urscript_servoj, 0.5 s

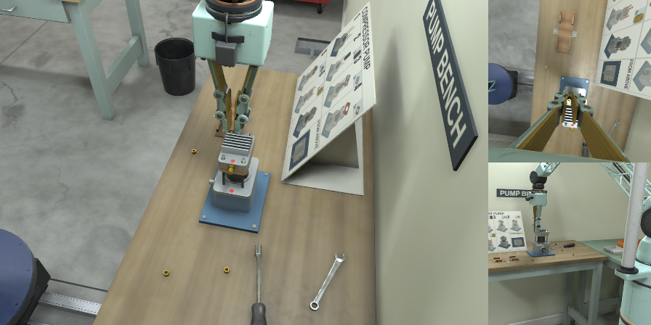R joints -14 47 84 0 49 105, 892 217 187, -1 -1 -100, 100 -1 -1, 9. Torso joints 164. Base. Camera 1027 -374 725, -12 67 -74, 98 20 2
servoj([-0.2489, 0.8241, 1.4651, -0.0078, 0.8595, 1.8301])
rq_move(241)
set_torso([0.164])
set_base([0.000, 0.000, 0.0000])

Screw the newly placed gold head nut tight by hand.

servoj([-0.2453, 0.8240, 1.4645, -0.0042, 0.8499, 2.3131])
rq_move(245)
